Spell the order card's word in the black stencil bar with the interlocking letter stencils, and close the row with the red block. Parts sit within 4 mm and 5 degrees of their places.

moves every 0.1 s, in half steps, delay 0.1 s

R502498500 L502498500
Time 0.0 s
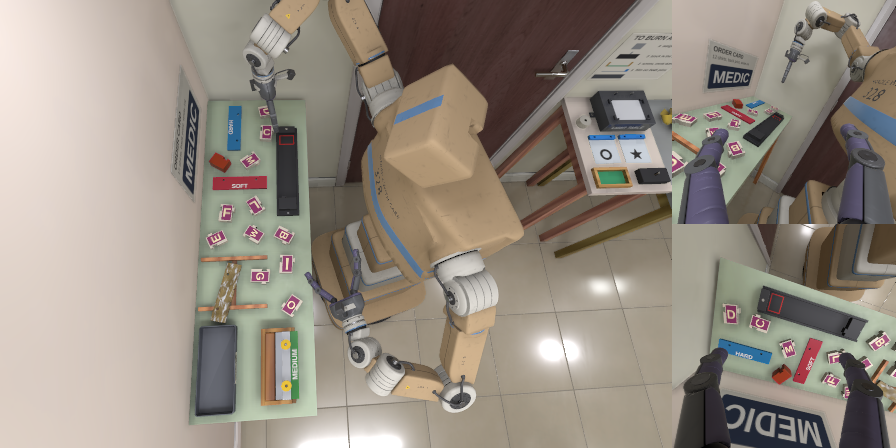C571 R464751427500600500532500405126t500426646i500574647e505665459 L514752305465507593584459535126t500575646i500426647e592759230

R502494500 L502494500
R504484501e499484496 L502486500e498486498
R504472501e501468494 L502474498e500472498
R502462500e500456492 L504462499e500460498
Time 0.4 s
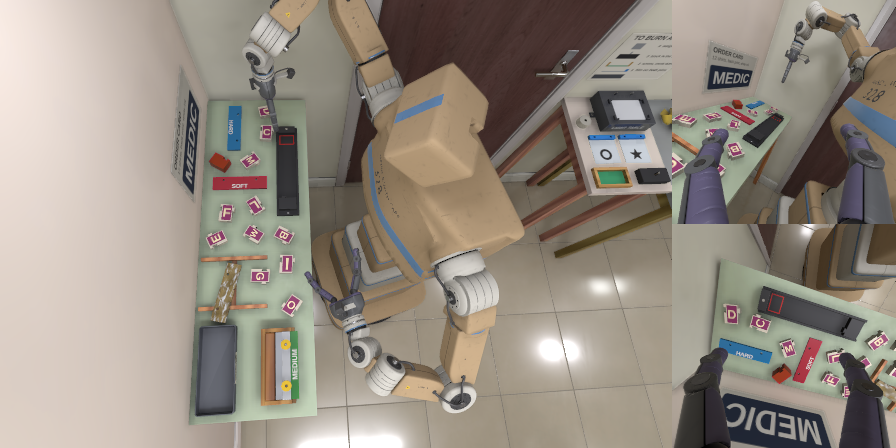C571 R464749427500600500532500405126t500426646i500574647e506663459 L513750305465507593584459535126t500575646i500426647e592758229

R502454498e502452492 L504454501e498456498
R502444498e504448493 L502444500e495454495
R504450501e503452495 L502450498e497456497
R504456501e499454496 L502456500e498458500
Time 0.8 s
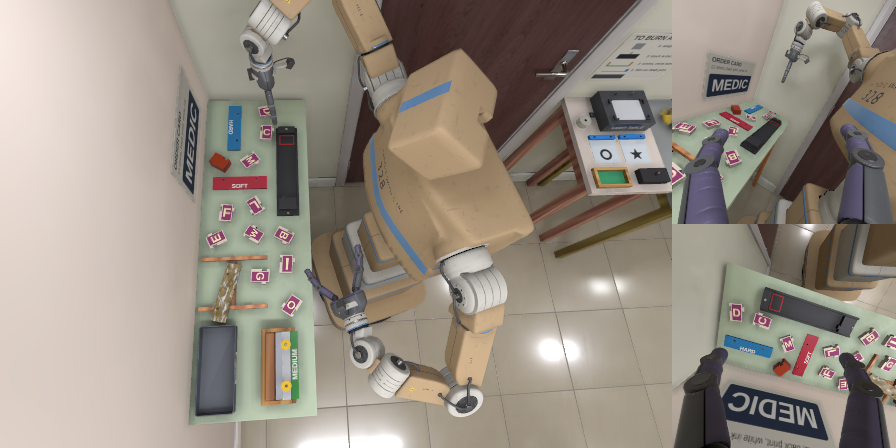C571 R464739427500600500532500405126t500426646i500574647e507653458 L513740305465507593584459535126t500575646i500426647e592748229

R502454500e499454496 L502456500e498456500
R502456500e497454495 L502456500e498456500
R502458500e497456495 L504458501e500458500
R502456500e499456496 L504456501e498456500
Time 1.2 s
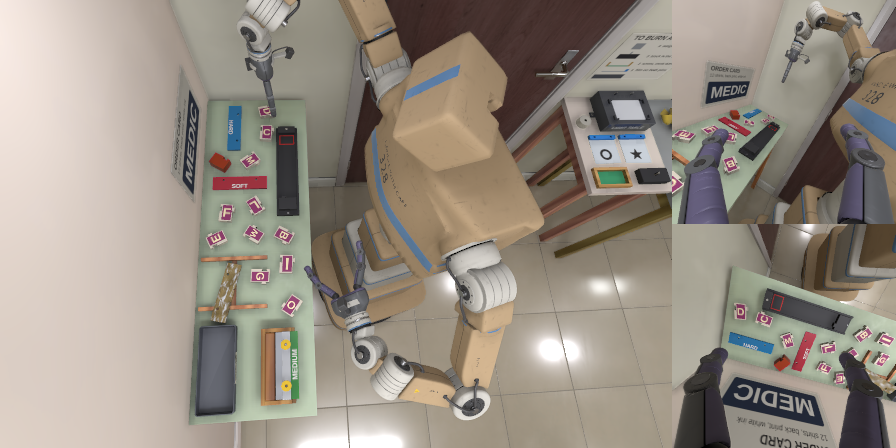C571 R464730427500600500532500405126t500426646i500574647e507643458 L513731305465507593584459535126t500575646i500426647e592739228

R504456501e499456496 L502456500e498458500
R504456499e499458496 L502456498e498458500
R502456498e499456496 L502456498e498458500
R502458500e497458495 L504460501e498458500
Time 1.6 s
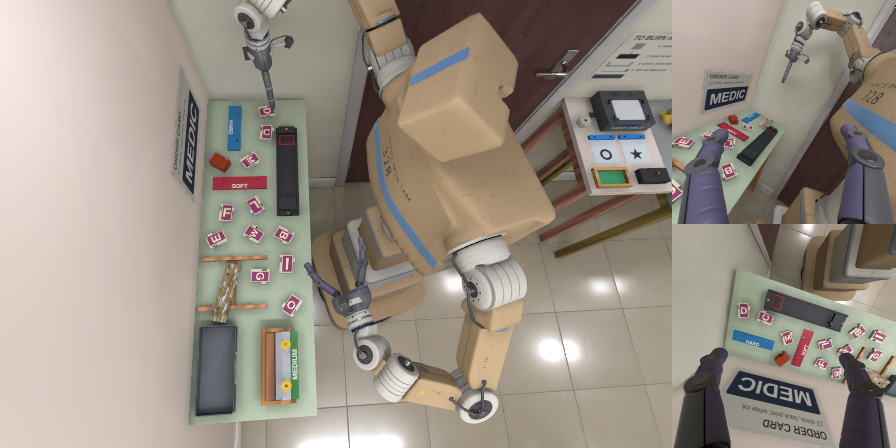C571 R464721427500600500532500405126t500426646i500574647e507634457 L513721305465507593584459535126t500575646i500426647e592729228

R502458500e497458497 L502460500e498458500
R502454500e499454496 L502452500e498456500
R504456501e499456496 L502454500e498458500
R504458501e499456496 L502458498e498456500
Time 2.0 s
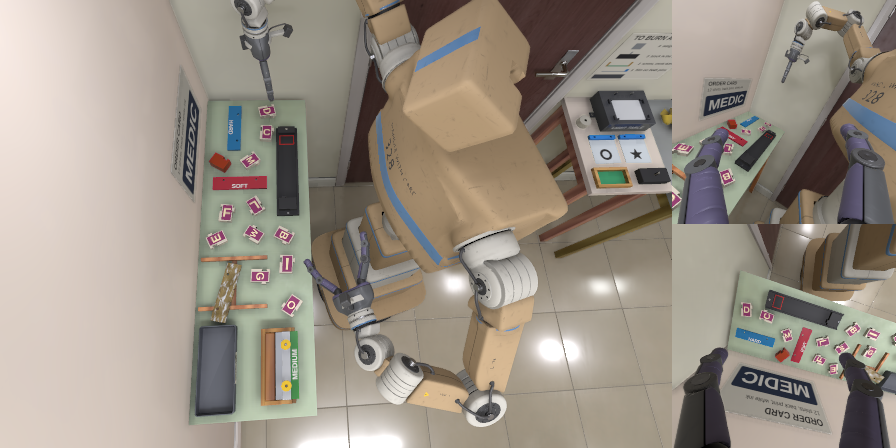C571 R464712427500600500532500405126t500426646i500574647e507624457 L513712305465507593584459535126t500575646i500426647e592720228

R504468501e495462497 L504468499e502460500
R502478500e493472496 L504478501e502470500
R502490498
hold
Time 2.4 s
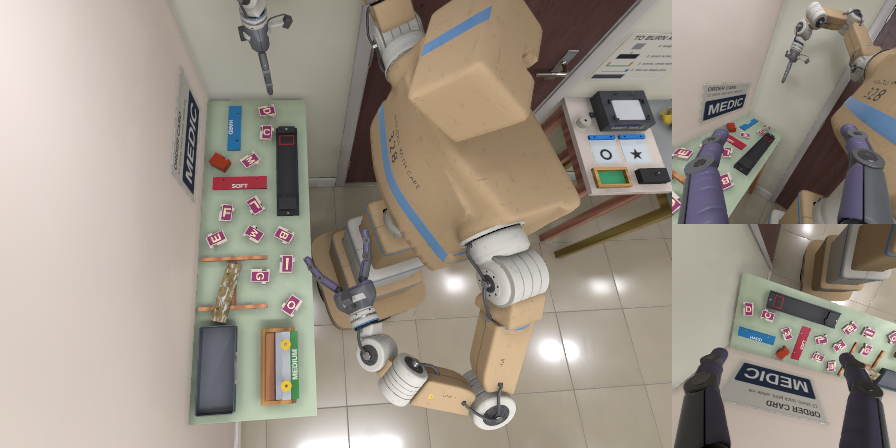C571 R464707427500600500532500405126t500426646i500574647e507616457 L514707305465507593584459535126t500575646i500426647e593712228

hold
hold
hold
B500500501
B500497509
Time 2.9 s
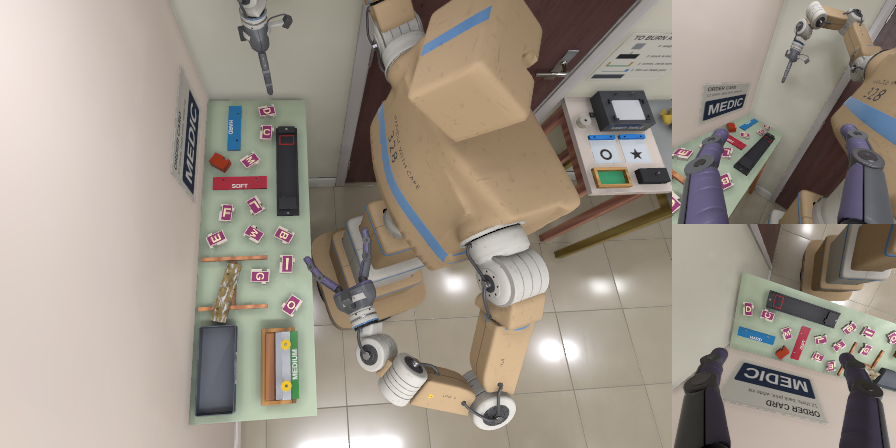C571 R464706427500600500532500405126t500426646i500574647e507616457 L514707305465507593584459535126t500575646i500426647e593712228

B500491522
B500485537
B500481550
B501476561
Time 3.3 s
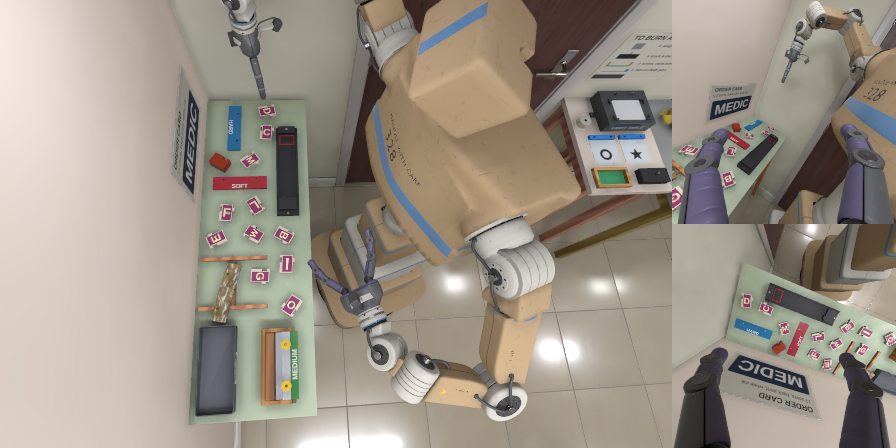C571 R457706421500600500540500408126t500426646i500574647e500616456 L516707304457507590581459542126t500575646i500426647e599712233

B501474566
B501472571
R502498502 B502472572
B502472571
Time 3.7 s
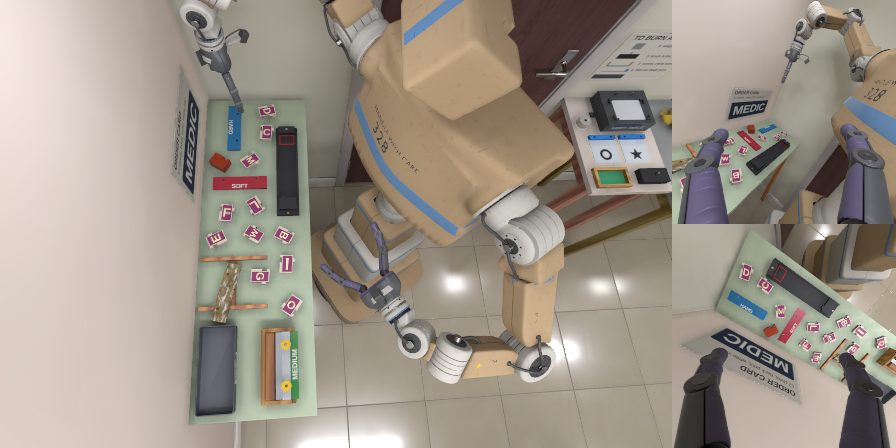C571 R440706407500600500558500418126t500426646i500574647e476616449 L522707305440507580571459557126t500575646i500426647e617712250

B501475563
B500478556
B500483545
B500489530
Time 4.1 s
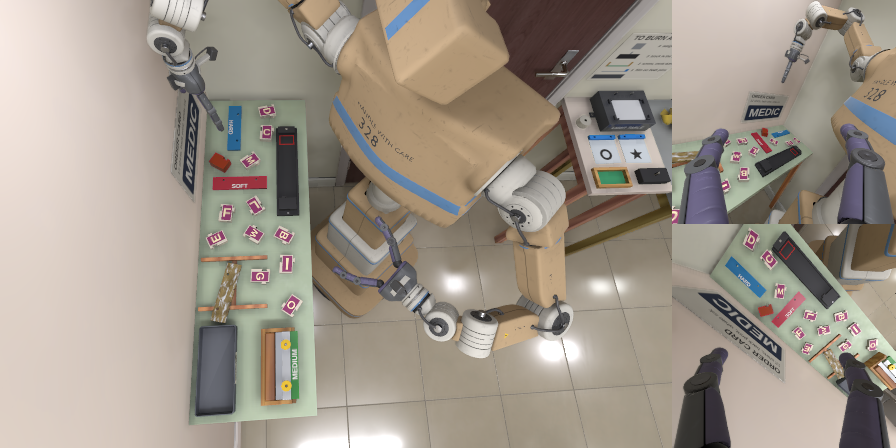C571 R428707392500600500572500430126t500426646i500574647e454616439 L527707307426507567559459569126t500575646i500426647e631712271

B500494515
hold
hold
hold
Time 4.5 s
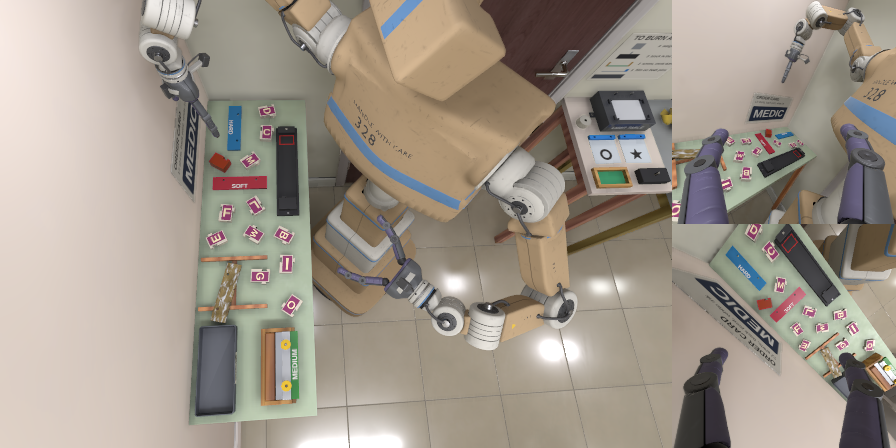C571 R426706388500600500574500433126t500426646i500574647e449616435 L528707306424507564556459572126t500575646i500426647e635712278

hold
hold
B498501502
B491504513
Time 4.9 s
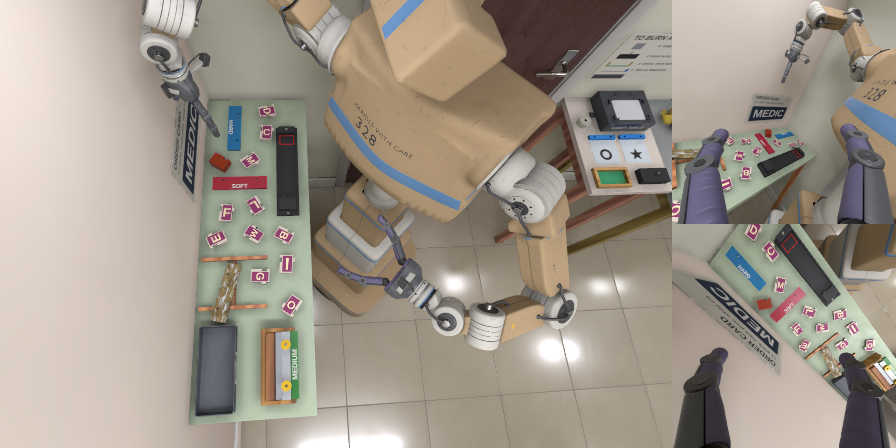C571 R426706388500600500574500433126t500426646i500574647e449616436 L528707307424507564556459571126t500575646i500426647e635712278

B480510530
B468515546
B460518557
B457519560
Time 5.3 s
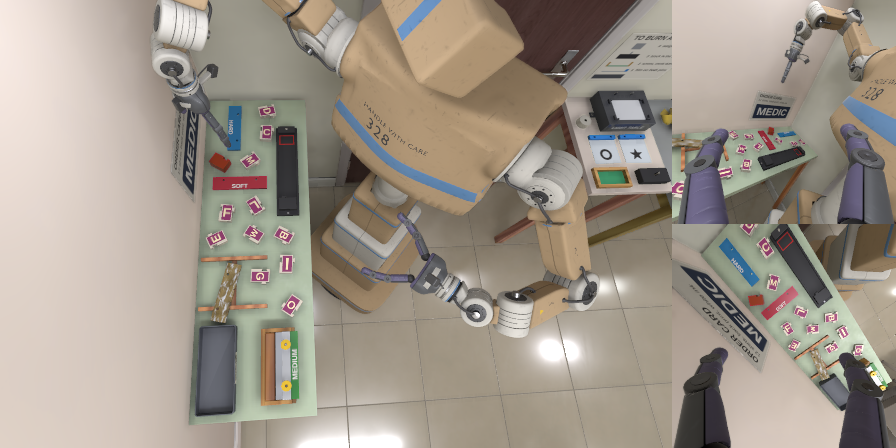C571 R435707379500600500581500441126t500426646i500574647e453616431 L545707308418507556549459577126t500575646i500426647e652711288

B458519559
B465516550
B476511535
B489505516
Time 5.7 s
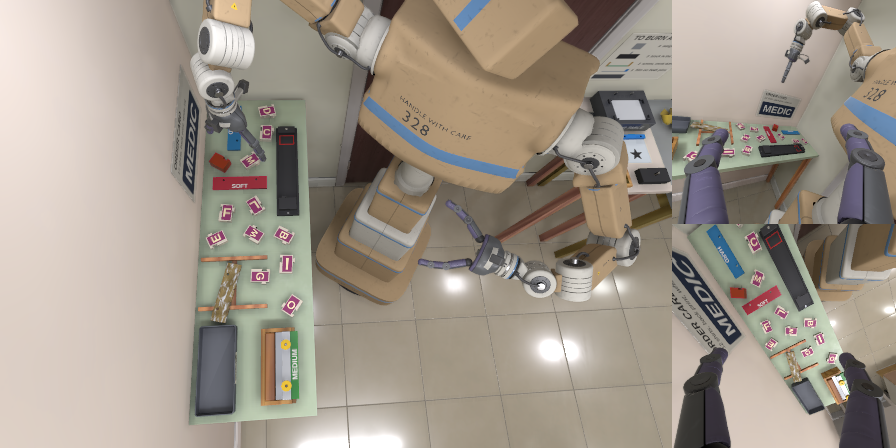C571 R454706368500600500589500455126t500426646i500574647e462616420 L574707316410507542536459584126t500575646i500426647e681712313

hold
hold
hold
hold
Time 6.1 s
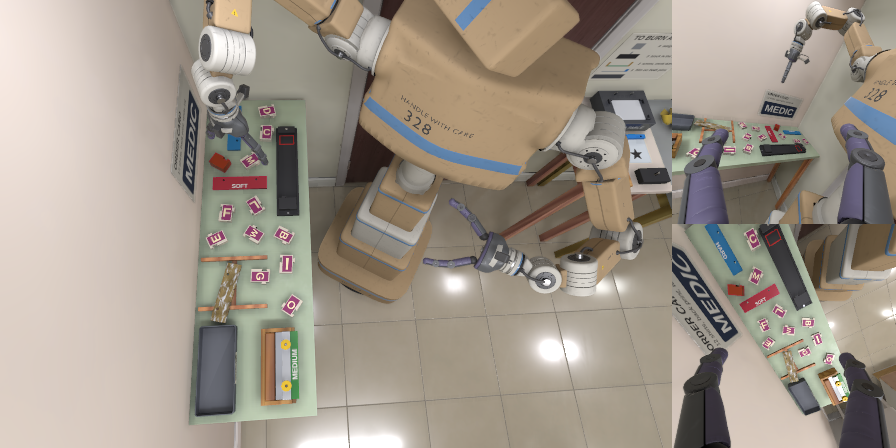C571 R453707366500600500590500456126t500426646i500574647e463616418 L574707316409507541534459584126t500575646i500426647e685712318

hold
hold
hold
hold
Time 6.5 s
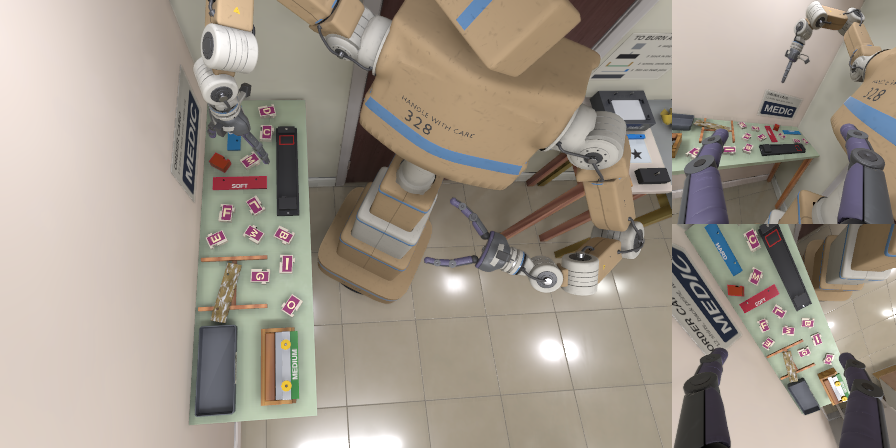C571 R454706367500600500590500456126t500426646i500574647e463616418 L575707316409507541535459584126t500575646i500426647e685712318

hold
hold
R503500503498500500500
R503506497495502497500
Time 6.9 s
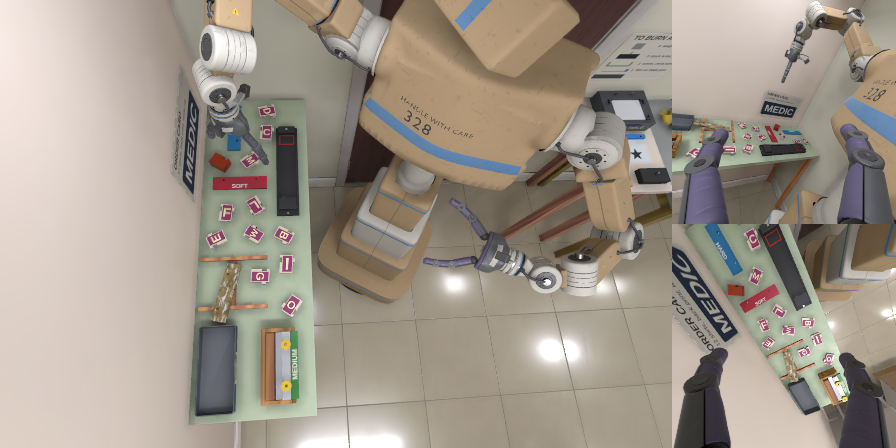C571 R454707367500600500590500456126t500426646i500574647e463616418 L575707316409507541535459584126t500575646i500426647e685712318

R505516489489504493500
R504528481484506490500
R506536473478510487500e473538518
R510542463471514483500e471548526
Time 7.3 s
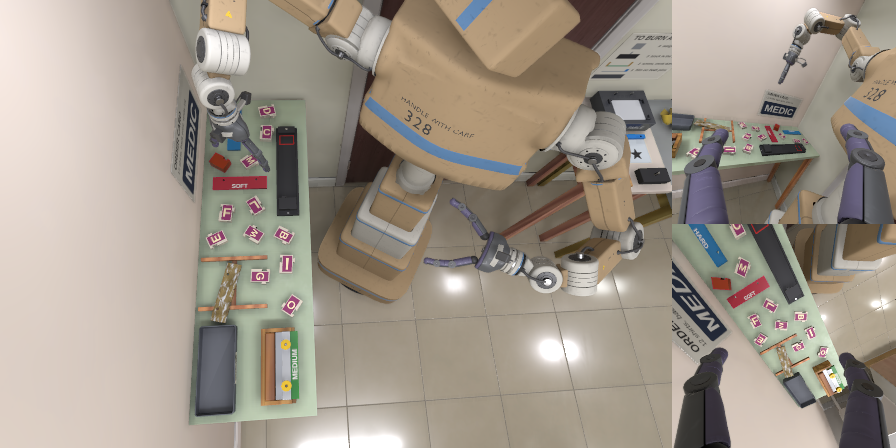C571 R455712363506599491588490453126t500426646i500574647e460620421 L575707316409507541535459584126t500575646i500426647e685712318

R516546457466518478500e468562534
R520546449461524475500e464578539
R521544443457532472500e467590546
R520540439452540466500e474602551
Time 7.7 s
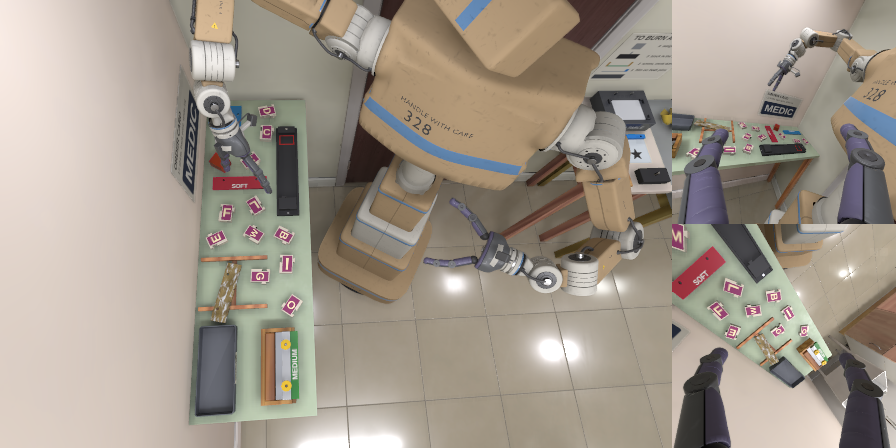C571 R458722351519591464576463446126t500426646i500574647e453633427 L575707316409507541535459584126t500575646i500426647e685712318

R514534440451548462500e483612556
R510526441452556458500e492622554
R499520449453564456500e508630555
R487518460454572450500e523634559
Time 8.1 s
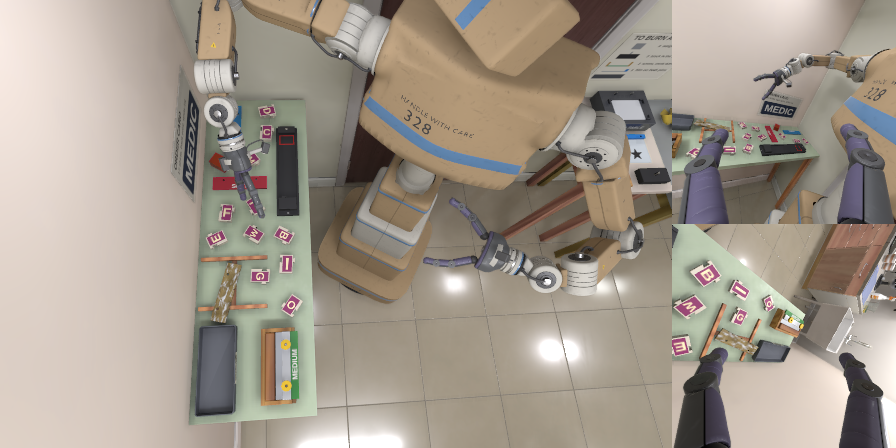C571 R461728337522567429538427443126t500426646i500574647e449656438 L575707316409507541535459584126t500575646i500426647e685712318

R477518474455578447500e539638554
R469520491460580444500e552632549
R462532514464584441500e566624544
R459544534469586438500e581620539
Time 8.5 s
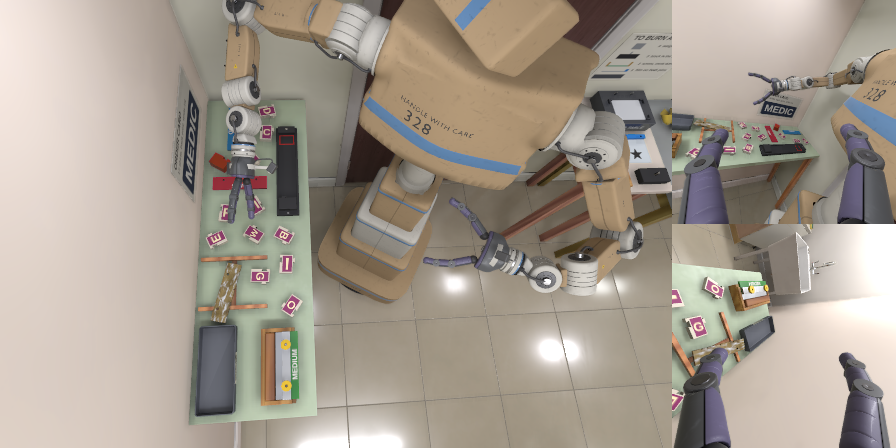C571 R454733332494538408476410465126t500426646i500574647e456683449 L575707316409507541535459584126t500575646i500426647e685712318

R463558553474586435500e593610534
R471576571478588433500e599600525
R477582581480588434500e600590513
R486584581480588434500e597580498
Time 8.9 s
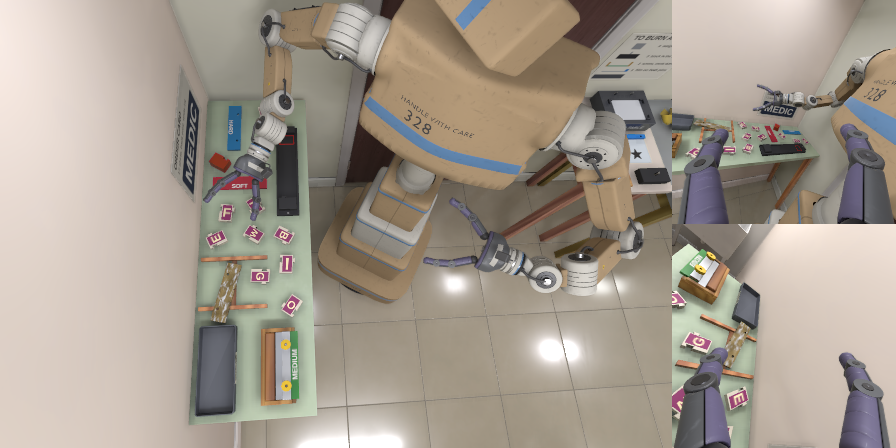C571 R445747344454535418428432512126t500426646i500574647e474706456 L575707316409507541535459584126t500575646i500426647e685712318

R499584578480586434500e594572485
R518578566483576439500e583562476
R534574557484568445500e574552472
R545568547487560450500e566542472
